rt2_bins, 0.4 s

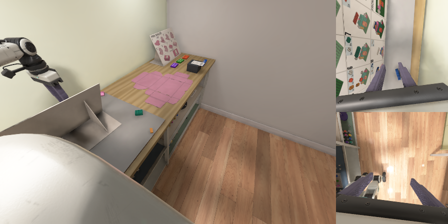R 330 -361 307, 0 0 -100, -17 -99 0, 128. L 280 740 159, 0 0 -100, -14 99 0, 44. Base. Head 30 46. Camera 140 40 563, 60 35 -72, 50 -87 0

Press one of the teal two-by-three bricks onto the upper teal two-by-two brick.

0 128 128 128 128 128 128 0 164 99 148 128 128 96 168 128 128 128 128 128
